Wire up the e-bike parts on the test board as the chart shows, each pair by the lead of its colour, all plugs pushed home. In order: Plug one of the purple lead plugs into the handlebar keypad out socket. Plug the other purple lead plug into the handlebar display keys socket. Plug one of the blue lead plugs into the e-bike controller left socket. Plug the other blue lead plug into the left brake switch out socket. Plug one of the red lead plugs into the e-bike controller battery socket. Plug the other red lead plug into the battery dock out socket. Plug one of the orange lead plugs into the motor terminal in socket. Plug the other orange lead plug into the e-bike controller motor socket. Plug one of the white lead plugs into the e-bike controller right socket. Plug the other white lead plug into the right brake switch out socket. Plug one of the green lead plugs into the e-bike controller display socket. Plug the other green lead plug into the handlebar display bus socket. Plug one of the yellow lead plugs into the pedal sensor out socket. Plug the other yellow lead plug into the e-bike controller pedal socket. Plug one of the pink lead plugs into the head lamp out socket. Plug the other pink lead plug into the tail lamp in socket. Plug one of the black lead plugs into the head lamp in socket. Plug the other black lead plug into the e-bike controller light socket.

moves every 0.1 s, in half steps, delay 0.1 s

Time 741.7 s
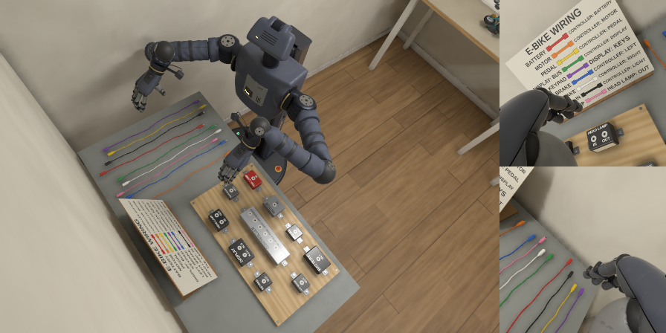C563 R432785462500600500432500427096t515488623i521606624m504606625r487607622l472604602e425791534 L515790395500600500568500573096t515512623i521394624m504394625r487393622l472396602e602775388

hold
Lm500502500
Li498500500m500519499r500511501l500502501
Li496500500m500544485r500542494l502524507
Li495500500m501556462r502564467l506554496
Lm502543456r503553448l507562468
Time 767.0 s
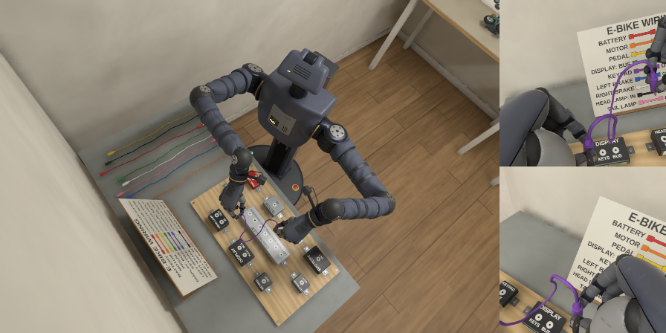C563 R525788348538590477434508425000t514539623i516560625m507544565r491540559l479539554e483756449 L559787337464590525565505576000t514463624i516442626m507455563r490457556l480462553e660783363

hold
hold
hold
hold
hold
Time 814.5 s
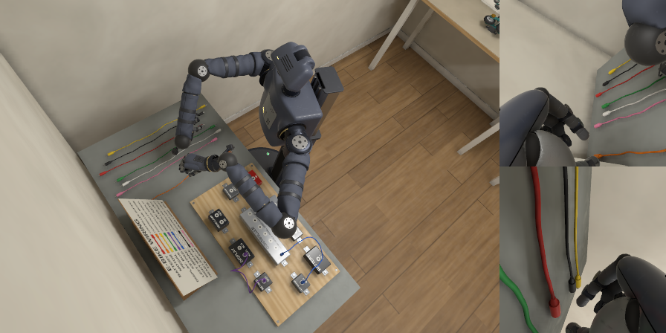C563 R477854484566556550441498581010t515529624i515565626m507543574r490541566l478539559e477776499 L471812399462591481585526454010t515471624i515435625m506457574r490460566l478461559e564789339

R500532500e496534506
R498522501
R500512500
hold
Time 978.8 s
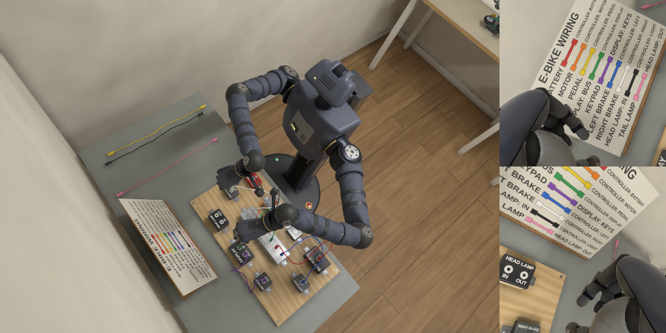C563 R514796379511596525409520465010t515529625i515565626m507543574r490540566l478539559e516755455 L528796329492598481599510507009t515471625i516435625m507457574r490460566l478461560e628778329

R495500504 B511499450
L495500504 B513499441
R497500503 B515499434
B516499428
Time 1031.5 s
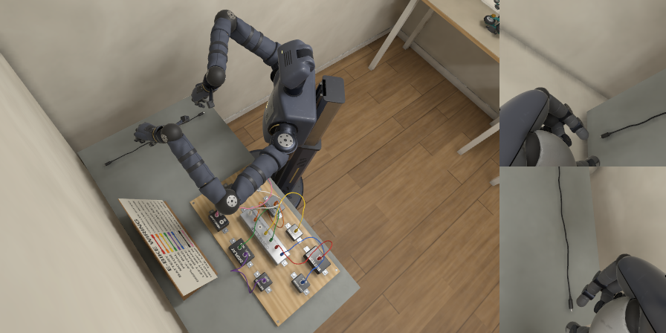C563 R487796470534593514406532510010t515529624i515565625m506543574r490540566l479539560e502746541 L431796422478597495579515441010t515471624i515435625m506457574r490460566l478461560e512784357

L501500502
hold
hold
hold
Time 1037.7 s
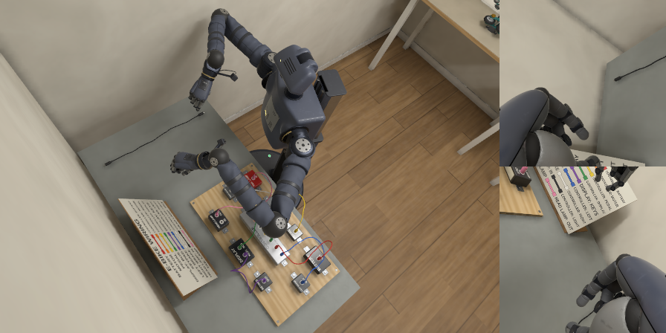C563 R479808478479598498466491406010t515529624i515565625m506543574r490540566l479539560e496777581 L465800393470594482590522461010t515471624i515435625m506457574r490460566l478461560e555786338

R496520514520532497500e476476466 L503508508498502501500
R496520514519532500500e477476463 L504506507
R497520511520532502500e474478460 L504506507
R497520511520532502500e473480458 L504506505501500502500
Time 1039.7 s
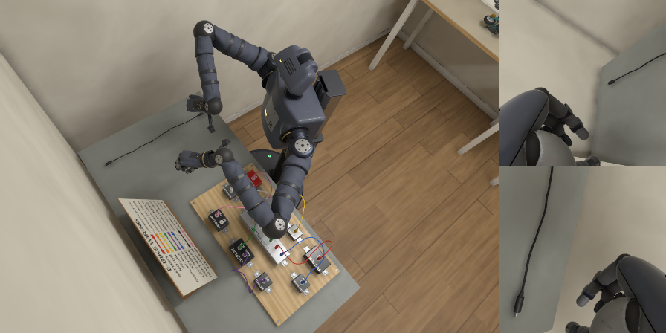C563 R476829493517573566402518506010t515529624i515565625m506543574r490540566l479539560e481754531 L468807399466592481588524458010t515471624i515435625m506457574r490460566l478461560e556789338

R494536521511532490500e497504473 L506510511
R496534518514532491500e492518475 L504510507499502503500
R497532516515532493500e488528477 L504510507
R496532514515532495500e487532479 L504508507
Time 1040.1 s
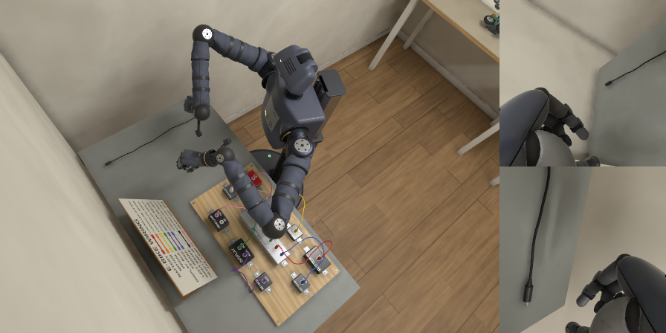C563 R476836497540564565408524532010t515529624i515565625m506543574r490540566l479539560e480755526 L469809401465591480587524457010t515471624i515435625m506457574r490460566l478461560e556790338

R496532514516532499500 L504506507
R498528513516532505500 L504506507
R499524511518530509500 L504506505
R501522508519530513500 L504506505499500503500
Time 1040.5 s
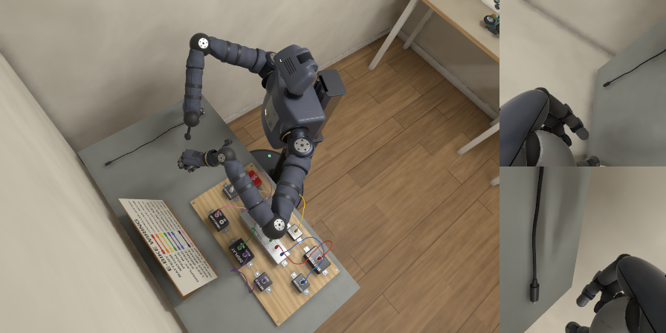C563 R476843500556557561419520556010t515529624i515565625m506543574r490540566l479539560e477762521 L470810402464591480587525457010t515471624i515435625m506457574r490460566l478461560e556790338

R501520508518528515500e493532485 L504506505
R503518508516524516500e494530489 L502504506
R502518506513520513500 L502504506
R504518505509514509500 L501504504
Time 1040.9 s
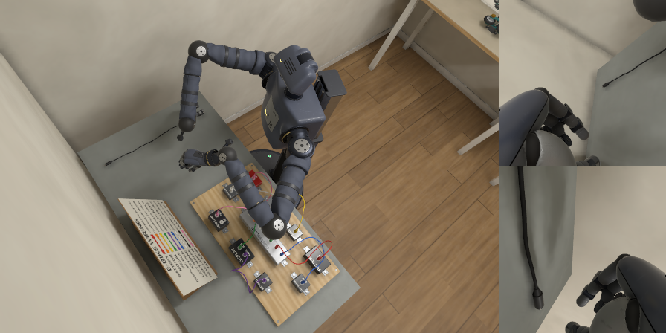C563 R476847501562555556431504573010t515529624i515565625m506543574r490540566l479539560e476769518 L471812403463591480587525457010t515471624i515435625m506457574r490460566l478461560e556791338

R503516503506508506500 L503504503
R503510501503504503500
hold
hold
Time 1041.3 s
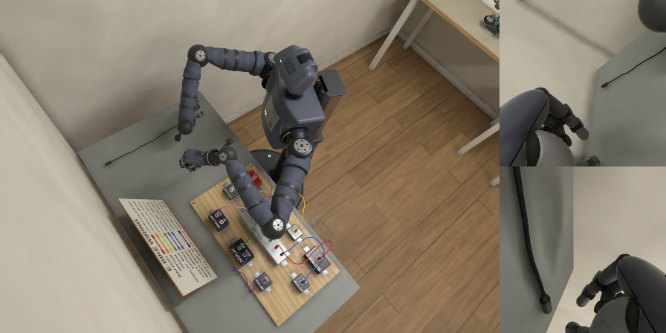C563 R477850502563556554437497578010t515529624i515565625m506543574r490540566l479539560e475772516 L471812404463591480587525457010t515471624i515435625m506457574r490460566l478461560e555792338

hold
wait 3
L501500497
hold
hold
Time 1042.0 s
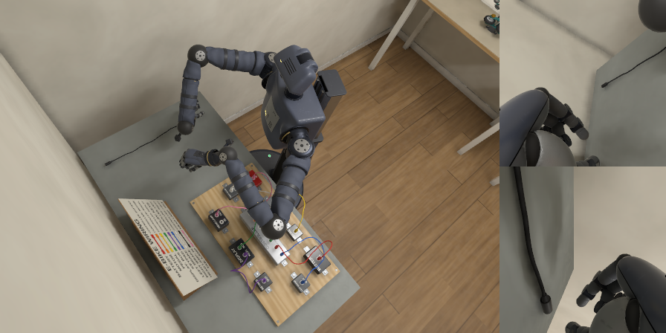C563 R477850502563556554437497578010t515529624i515565625m506543574r490540566l479539560e475772516 L471812404463591480587525457010t515471624i515435625m506457574r490460566l478461560e556792338

hold
R499514503
R499528503501500502500
R498538501
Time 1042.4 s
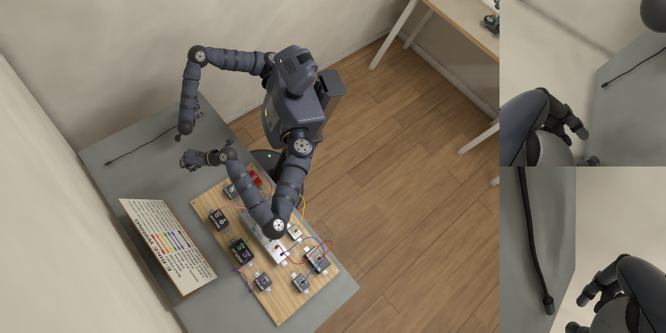C563 R477852502564556554437497578010t515529624i515565625m506543574r490540566l479539560e475773516 L471812403463591480587525457010t515471624i515435625m506457574r490460566l478461560e556792338

R498538501
R500532500
R502522499 L501498502
hold
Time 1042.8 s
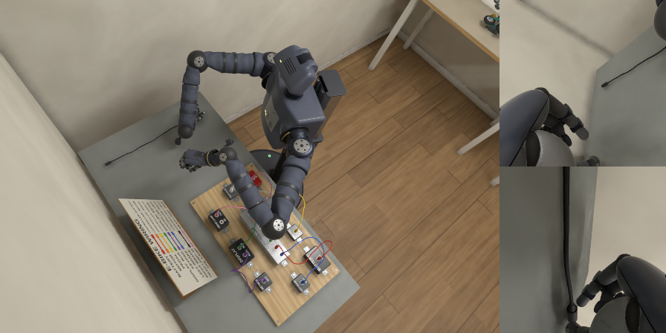C563 R477860502563556554437496578010t515529624i515565625m506543574r490540566l479539560e475778514 L471813403463591480587525457010t515471624i515435625m506457574r490460566l478461560e556792338

R500502500
L500500500
Rt500499500
Rt500503500i500496500
R500502500t500504500i500495500
Ri500495500
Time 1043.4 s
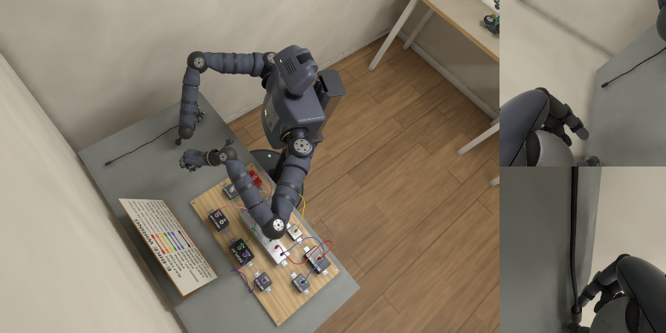C563 R477860502563556554437496578008t514530624i515563626m506543574r490540566l479539560e475779514 L471812404463591480587525457010t515471624i515435625m506457574r490460566l478461560e556792338

R500502500t501504500i501494500
Rt501504500i501494500
Rt501504500i501494500
R501502502t501505499i501493498
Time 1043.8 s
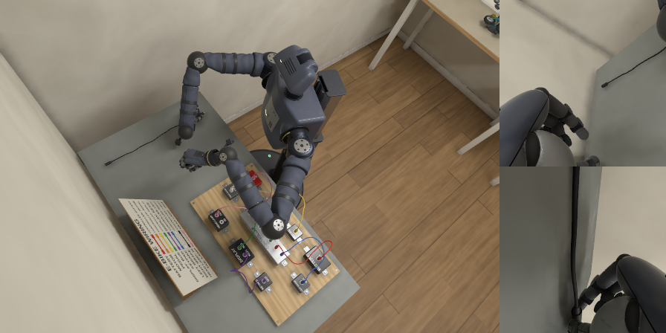C563 R476860502563556554437496578003t514533624i516559626m506544574r490540566l479539560e475780514 L471812404463591480587525457010t515471624i515435625m506457574r490460566l478461560e556792338

Rt503515495i503483493m500500498r500500498l500500498
Rt504525489i505474487m501500497r500500497l501500497
Rt504528488i505473486
Rt504528488i506472486m500500497r500500497l501501497
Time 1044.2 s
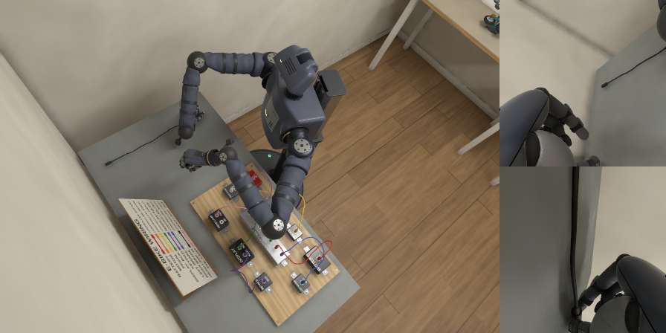C563 R476860502563556554437496578000t514535624i516557626m506544572r490540563l479539558e475780514 L471812404463591480587525457010t515471624i515435625m506457574r490460566l478461560e556792338

R500504500m500500497r500500497
Rm500500497l500500498
Rm500500497r500500497l500500498
hold
Rm500500497r499501498l501499500
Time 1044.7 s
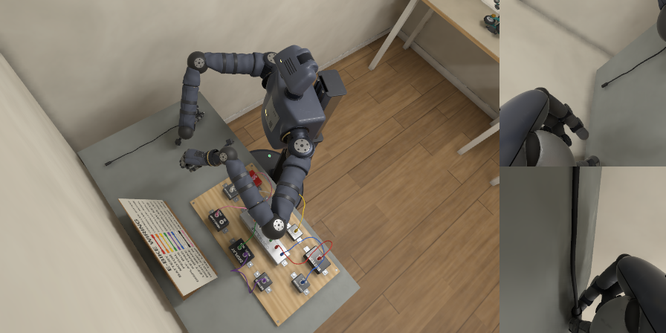C563 R476860502563556554437496578000t514535624i516556625m506544568r491540559l479540554e475780514 L471812404463591480587525457010t515471624i515435625m506457574r490460566l478461560e556792338

Ri505477490
hold
Rr500500499l501499500
hold
hold
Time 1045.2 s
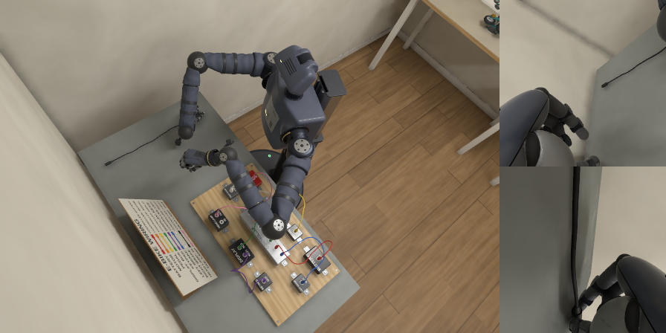C563 R476861502563556554437496578000t514536624i516557626m507544565r490541558l479538554e475780514 L471812403463591480587525457010t515471624i515435625m506457574r490460566l478461560e556792338

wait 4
R501492502 L479508511494504502500
R501480502496500501500 L453516524489508504500
R501464502489496504500 L428524537482510504500
R501454502481492506500 L416530545479512507500e421510541
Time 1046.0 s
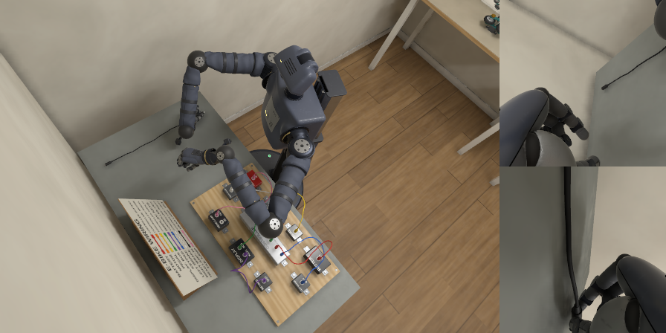C563 R477859502563557554437496578000t514536624i516557626m507544565r490541558l480538554e475778515 L467814406461589477585525453010t515471624i515435625m506457574r490460566l478461560e551793340

R501448502476488510500 L412532546478512509500
R503448501470486512500e514432554 L411532544478512509500
R503450501468484513500 L411534544477512508500
R503450501468484513500 L411536544478514509500
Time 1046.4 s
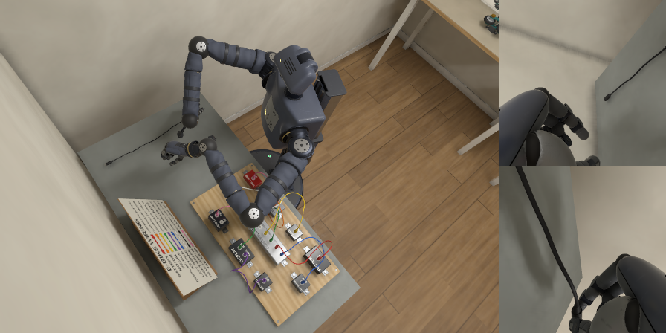C563 R476849502554570547431505572000t514536624i516557626m507544565r490541558l480538554e476765525 L448820415455583467579521443010t515471624i515435625m506457574r490460566l478461560e534795351

R501450504468484513500 L413536544478514509500
R501450504468484513500 L413538542480514509500
R503452503468484513500 L413540542480514509500e449508563
R503452503468484511500 L414542539478512509500
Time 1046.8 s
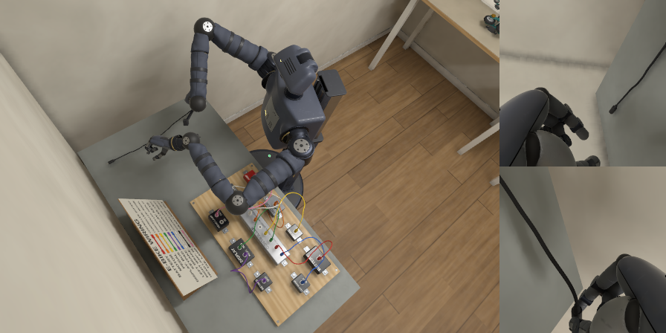C563 R476840502543583537423512562000t514536624i516557626m507544565r490541558l480538554e482755540 L431827422448575460573515434010t515471624i515435625m506457574r490460566l478461560e521798364

R501452504468484511500 L414540539478512509500
R501452504468484513500 L414544539478514509500
R501452504468484513500 L415548537480514509500
R501454504468486513500 L418552532482512508500
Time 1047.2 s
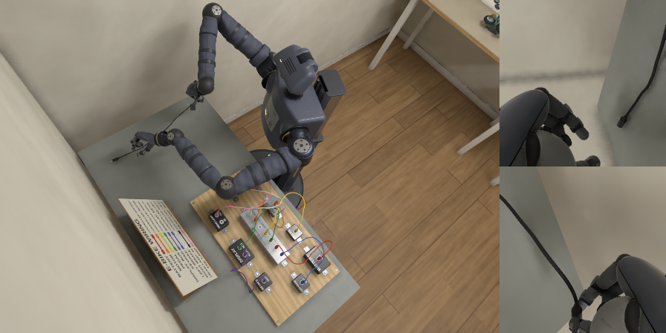C563 R476829502530594518414518547000t514536624i516558626m507544565r490541558l480538554e490750557 L410836432439564453565507425010t515471624i515435625m506457574r490460566l478461560e511800380

R501460504472486511500 L430552523487508506500
R501466502478488509500e538508557 L444548516493506504500
R501474502483492506500e530506540 L462540506
R502482499489494504500 L479530501
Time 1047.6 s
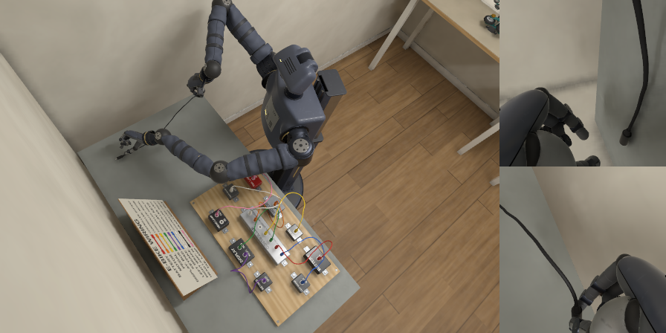C563 R476820503520598501408519534000t514536624i516558626m507544565r490541558l480538554e499752572 L395847437434557451560501420010t515471624i515435625m506457574r490460566l478461560e505804397

L492516496
R500498500498500501500 L497506499
hold
R500500500
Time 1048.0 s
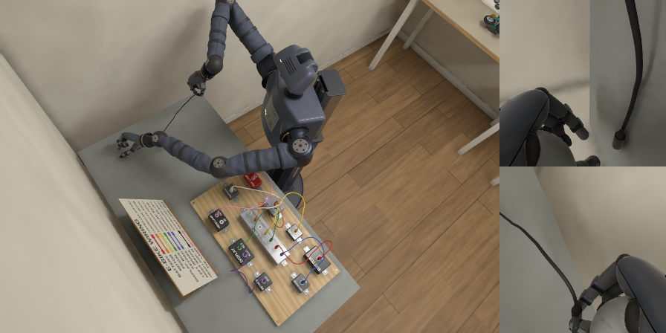C563 R476818502518598496406519530000t514536624i516558626m507544565r490541558l480538554e501753576 L392851437433556451560502420010t515471624i515435625m506457574r490460566l478461560e505806402

hold
hold
hold
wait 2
L504512499500504500500
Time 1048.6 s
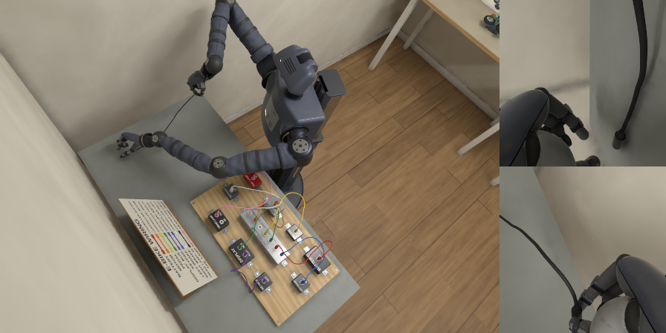C563 R476818502519598496407519530000t514536624i516558626m507544565r490541558l480538554e501753576 L392851438433556451560502420010t515471624i515435625m506457574r490460566l478461560e505806402

L506526500500508500500
L506536500501510502500
L504536499501508502500
L502530499500506500500
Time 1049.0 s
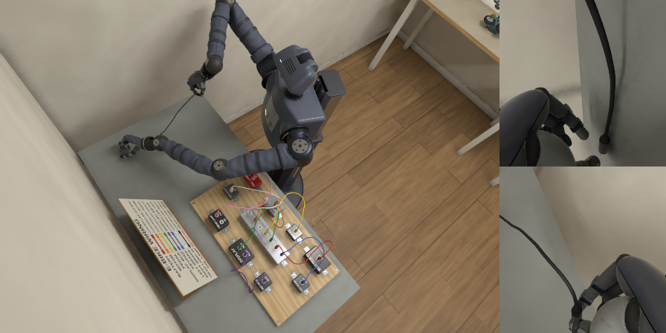C563 R476818502519598496407519530000t514536624i516558626m507544565r490541558l480538554e501753576 L392857438430556455555502417010t515471624i515435625m506457574r490460566l478461560e506809401

L501522502
L501510502
hold
hold
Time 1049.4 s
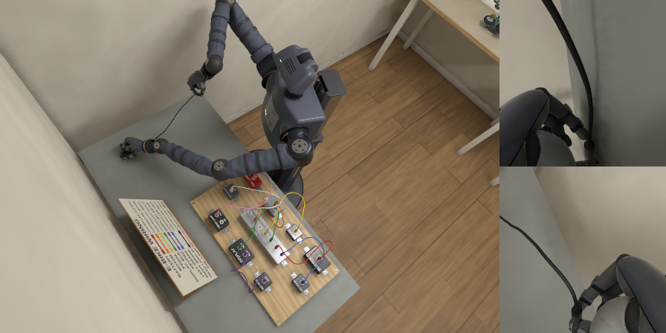C563 R476818502519598496407519530000t514536624i516558626m507544565r490541558l480538554e501753576 L393860438429556456554502416010t515471624i515435625m506457574r490460566l478461560e506811402

hold
hold
Lt501500501
L499502498
hold
L499502498
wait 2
Lt501494500i500503501
hold
Lt501493499i500504500
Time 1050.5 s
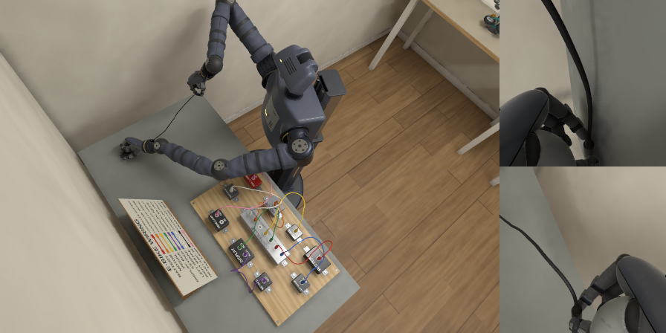C563 R476818502518598496407519530000t514536624i516558626m507544565r490541558l480538554e501753576 L393860438430556456554502416009t514470625i515435625m506457574r490460566l478461560e506811402

Lt501493500i501507500
Li501507500
Lt501499500i501503500
Lt502491496i502510496m500500499r500500499l501500499
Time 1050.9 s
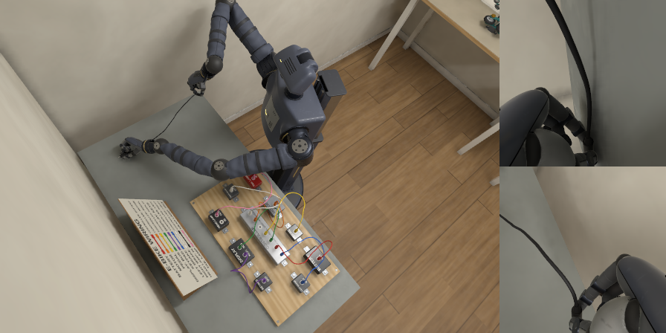C563 R476818502518598496407519530000t514536624i516558626m507544565r490541558l480538554e501753576 L393860438430556456554502416001t514464625i515439626m506457574r490460566l478461560e506811402

Lt503480491i504520491m500500497r500500497l501500497
Lt504472487i505528486
Lm500500497r500500497
Li504528487m500500497r500500497l501500498
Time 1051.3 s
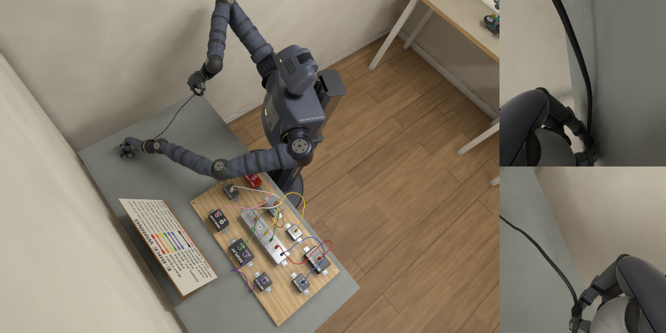C563 R476818502518598496407519530000t514536624i516558626m507544565r490541558l480538554e501753576 L392860438429556456554503416000t515462624i517440626m506457572r490460563l479461557e506811402

Lm500500497l501500498
Lm500500497r500500497l500500498
Lt504477490i505525489m500500497r500500497l500500498
L499502498t504474488i505527487m500500497l500500498
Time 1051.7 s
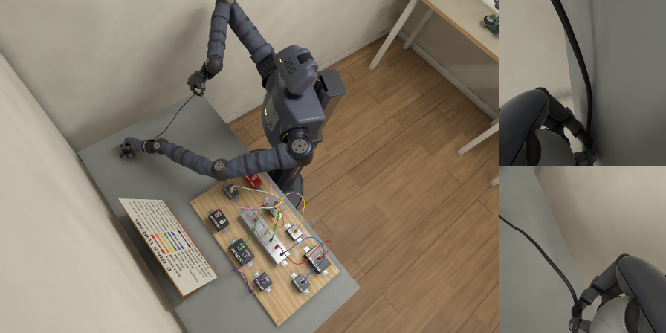C563 R476818502518598496407519530000t514536624i516558626m507544565r490541558l480538554e501753576 L393860438429556457554502416000t514462624i516441625m506456569r490460561l479461555e506812402

Lm500500497r500499498l500499498
Lm500500497r500499498l500499498
Lm500500497
hold
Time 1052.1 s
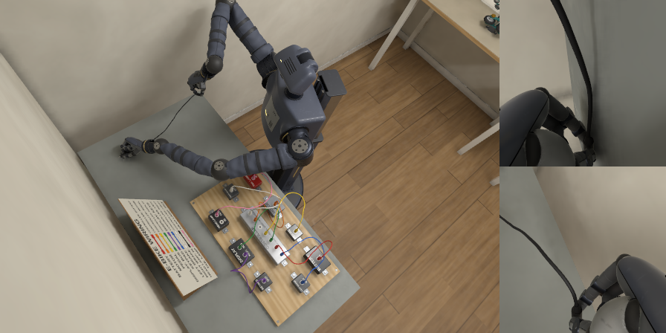C563 R476818502518598496407519530000t514536624i516558626m507544565r490541558l480538554e501753576 L392860438429556456554502416000t514461624i516440626m506456565r490459558l479460552e506811402

Lm500499498r499499499l500499499
hold
hold
Lt505475489r500499500l501502502
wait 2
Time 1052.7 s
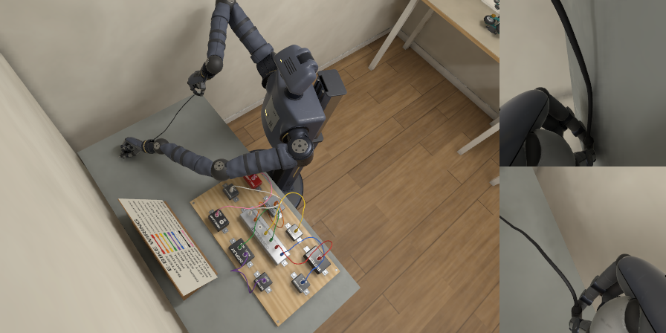C563 R476818502518598496407519530000t514536624i516558626m507544565r490541558l480538554e501753576 L392860438429556457554503416000t514462624i516440626m506455562r490458557l479460552e506812402

Ll502502502
hold
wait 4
R497492499498492501500 L504480501502498499500
R495484497494486500500 L509452503504494501500e497474473
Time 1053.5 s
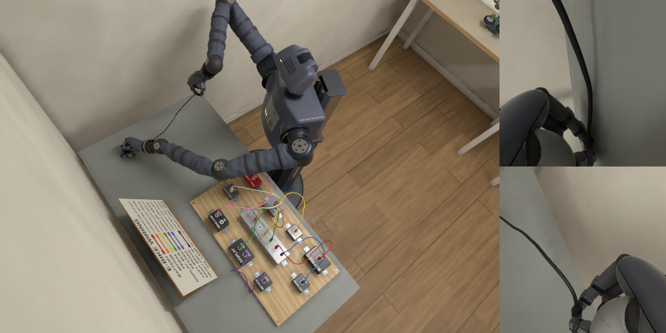C563 R476818502518598496407519530000t514536624i516558626m507544565r490541558l480538554e501753576 L392860438429556457554503416000t515462624i516440626m506455562r490458557l480462554e506812402

R492476496491480499500 L518420509513488502500
R492472496489478497500 L527406512522482501500
R491472497489476497500 L535404511528476501500
R487474498491476497500 L541412509528474501500
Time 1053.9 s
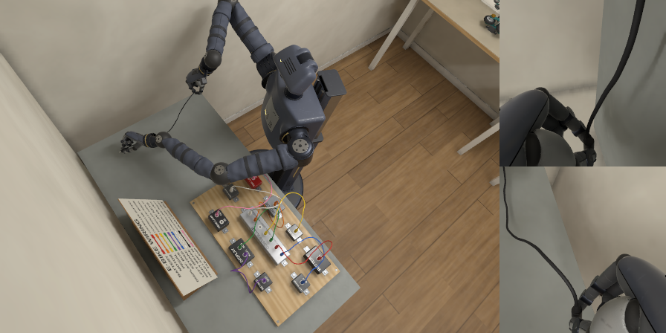C563 R475814502520598493404521516000t514536624i516558626m507544565r490541558l480538554e504755581 L396846439433560456561510421000t515462624i517441625m506455562r490458557l480462554e507806394

R486474496491478497500 L547420509528474501500
R486474496489478497500 L554426509528474501500e506488475
R485476499489478497500 L561430511530474501500e507490477
R483476499491478497500 L563432513530474501500e505494484
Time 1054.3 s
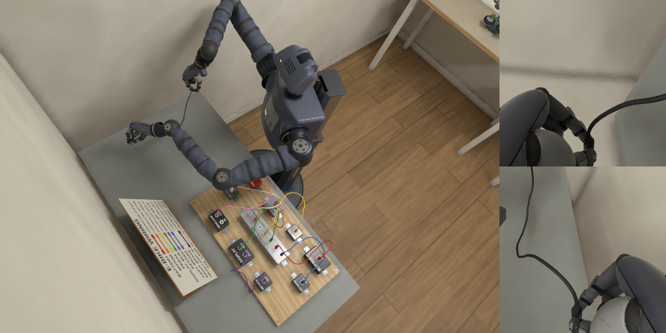C563 R472809501523597490403524501000t514536624i516558626m507544565r490541558l480538554e507759585 L405831441439567457572524435000t515462624i517441625m506455562r490458557l480462554e508804388

R483478499491476497500 L568440513528474501500e504498488
R480478498489476497500 L571444512528474501500e502496493
R480478498489478497500 L573448511530474501500
R481478500489478499500 L576450513530474501500
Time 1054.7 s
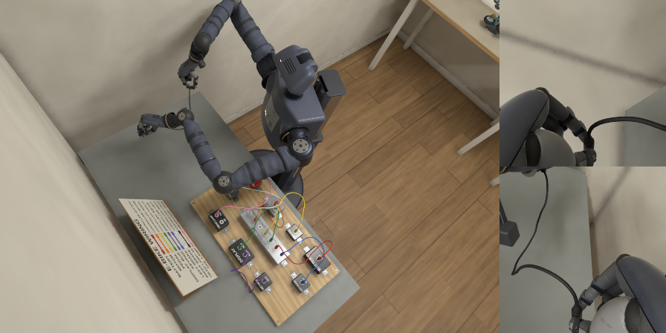C563 R468803500528595486405525479000t514536624i516558626m507544565r490541558l480538554e508761587 L421816444447576463583538460000t515462624i517441625m506455562r490458557l480462554e509803384

R479480501489478499500 L580456511528474501500
R477482501491478497500 L582458513528474501500
R477484501491478497500 L582460513529474499500
R477484501491478497500 L582464513529474499500e491494518
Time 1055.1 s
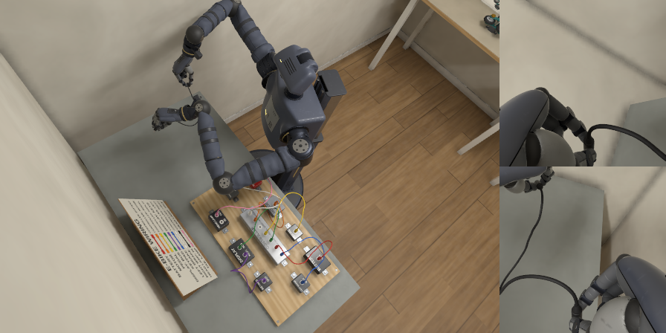C563 R464799501532593484411524462000t514536624i516558626m507544565r490541558l480538554e508763588 L439806446452583471587546485000t515462624i517441625m506455562r490458557l480462554e510805385

R475484502489478497500 L585468514529474499500e489472512
R475484502489478497500 L585470514527474499500e487450506
R477486501491480499500 L580472513525476500500e491402491
R477490501493482498500e488498489 L573476511523478501500e502350480
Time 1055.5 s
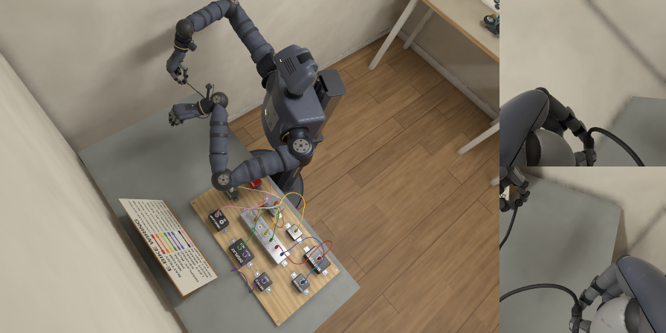C563 R459796501536592483418523448000t514536624i516558626m507544565r490541558l480538554e506764586 L454799448455587480588547509000t515462624i517441625m506455562r490458557l480462554e508800387

R480490503493482498500e488496489 L570480506523480499500e516338484
R482492502493482498500e488498489 L568484507522480497500e520360497
R484494503493486498500 L557488506518484498500e520400510
R488496502496490499500 L540490506512488498500e516432509
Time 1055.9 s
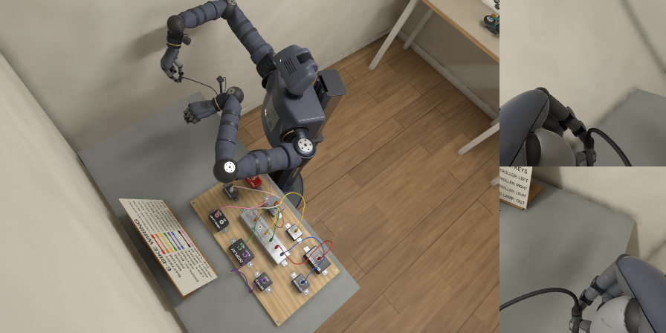C563 R454793501540590484428521434000t514536624i516558626m507544565r490541558l480538554e503764584 L472794451457590490584544533000t515462624i517441625m506455562r490458557l480462554e510770384

R492498501497494499500 L522496503508492497500e511460507
L509498501
hold
hold
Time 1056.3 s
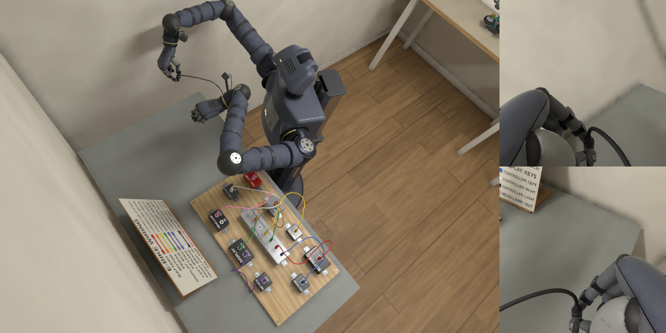C563 R452792502542589483431519430000t514536624i516558626m507544565r490541558l480538554e502765583 L478793452457590493581541541000t515462624i517441625m506455562r490458557l480462554e512760385

hold
hold
L501500502
hold
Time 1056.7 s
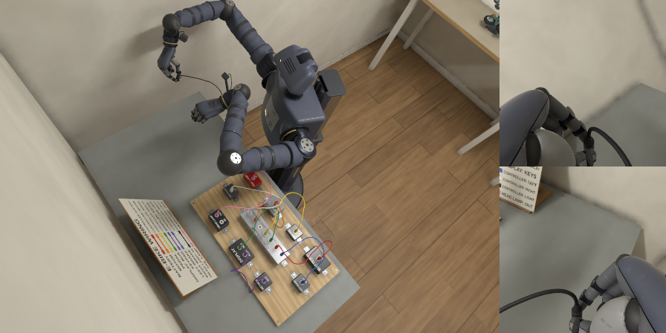C563 R452792502542589483431519430000t514536624i516558626m507544565r490541558l480538554e502765583 L478793452458590493582541540000t515462624i517441625m506455562r490458557l480462554e512760385

hold
hold
B500500502
B499500509
B498500518
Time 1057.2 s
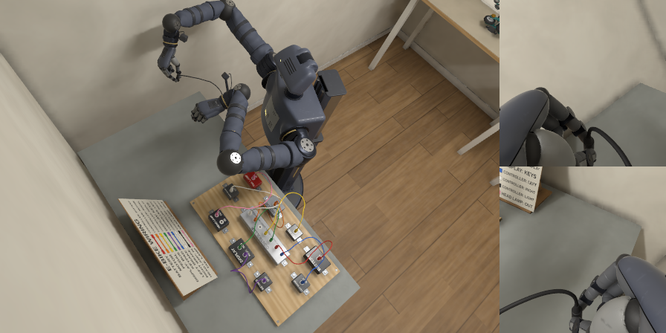C563 R452792502542589483431519430000t514536624i516558626m507544565r490541558l480538554e502765583 L478793452458590493582541541000t515462624i517441625m506455562r490458557l480462554e512760385

B498500528
R501500496 B497500537
R501500496 B496500546
L501500497 B496500554
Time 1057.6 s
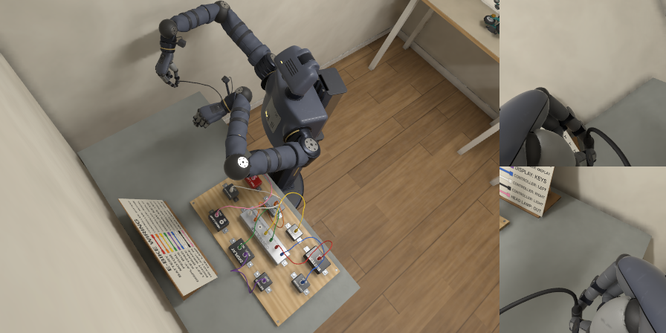C563 R451792492543589487437519425000t514536624i516558626m507544565r490541558l480538554e495765576 L481793444459591490578541547000t515462624i517441625m506455562r490458557l480462554e520760380

R501498497 B495500561
B494500567
B494500572
L504498499 B494500576
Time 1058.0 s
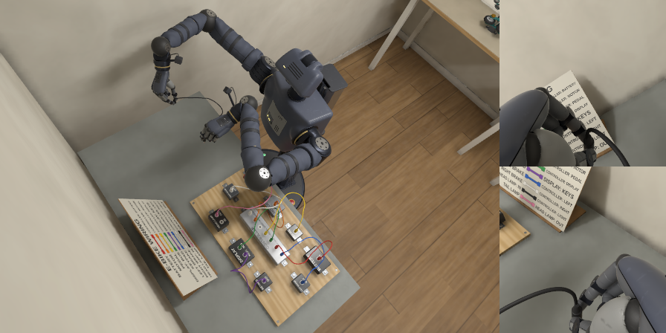C563 R453792468545589494451520415000t514536624i516558626m507544565r490541558l480538554e480764559 L490793426461591483569541560000t515462624i517441625m506455562r490458557l480462554e540760370

R502500499 B493499579
B493499582
B493499583
B493499582
